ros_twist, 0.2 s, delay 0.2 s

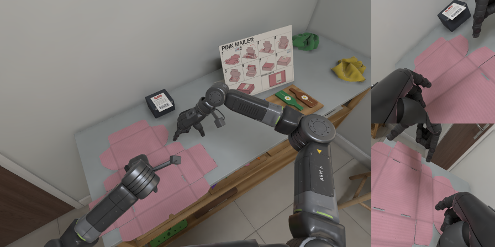R 575 -207 900, 1 5 -100, 34 94 5, 70, tips 15 -11 123, 16 104 124, 6 44 75, -10 40 66, -21 39 60. L 508 -3 906, 0 0 -100, -100 4 0, 70, tips 15 11 123, 15 -102 125, 6 -44 74, -10 -40 67, -22 -39 60. Base. Camera 164 -11 1561, 56 -26 -78, -50 -86 -8

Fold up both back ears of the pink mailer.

right_twist: {linear: {x: 0.041, y: 0.026, z: -0.064}, angular: {x: 0.00, y: 0.00, z: 0.06}}
right_gripper: {position: 0.044}
right_thumb: {thumb_x: 0.000, thumb_y: 0.023, thumb_z: -0.024}
right_index: {index_x: -0.002, index_y: -0.034, index_z: -0.037}
right_middle: {middle_x: 0.000, middle_y: 0.000, middle_z: 0.000}
right_ring: {ring_x: 0.000, ring_y: 0.000, ring_z: 0.000}
right_little: {little_x: 0.000, little_y: 0.000, little_z: 0.000}
left_twist: {linear: {x: 0.080, y: 0.119, z: -0.050}, angular: {x: -0.01, y: -0.01, z: -0.70}}
left_gripper: {position: 0.045}
left_thumb: {thumb_x: -0.001, thumb_y: -0.009, thumb_z: 0.001}
left_index: {index_x: 0.003, index_y: 0.039, index_z: -0.052}
left_middle: {middle_x: 0.000, middle_y: 0.000, middle_z: 0.000}
left_ring: {ring_x: 0.000, ring_y: 0.000, ring_z: 0.000}
left_little: {little_x: 0.000, little_y: 0.000, little_z: 0.000}
cmd_vel: {linear: {x: 0.000, y: 0.000}, angular: {z: 0.00}}
